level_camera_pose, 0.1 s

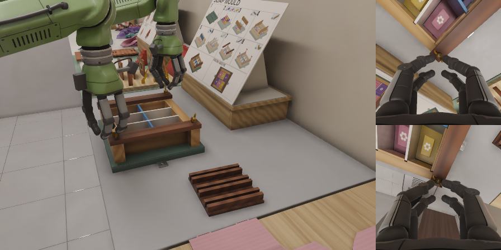R -180 298 571, 0 100 0, 71 0 -70, 13, tips 18 -14 147, 18 14 147, -18 14 146, -18 -14 146. L -63 296 877, 1 100 0, -91 1 42, 13, tips 18 14 147, 18 -14 147, -18 -14 147, -18 14 147. Base. Camera 407, 0 45 89, 100 1 0
R455575393500600500571500430013t500500500i500500500m500500500r500500500 L484574469501600500409501542013t500500500i500500500m500500500r500500500 B500500500

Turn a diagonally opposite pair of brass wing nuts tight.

R454575393501600500554500416012r500499500 L485575469500600500420501560012t500499499
